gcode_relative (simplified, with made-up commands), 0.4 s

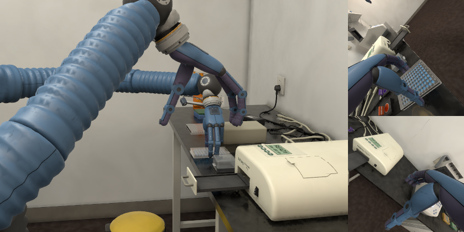R 669 -405 282, 0 0 -100, 100 0 0, 116, tips 15 -27 139, 23 111 142, 6 111 142, -11 111 137. L 831 162 27, 0 -4 -100, 2 100 -4, 81, tips 15 15 142, 24 -81 142, 7 -81 142, -9 -34 61. Camera 507 -1164 473, 14 96 -23, 99 -15 0

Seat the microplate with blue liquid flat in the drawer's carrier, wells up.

T2 G91 G1 X0.1 Y-0.1 Z8.5 A0.0 B0.0 C0.0 S66.5
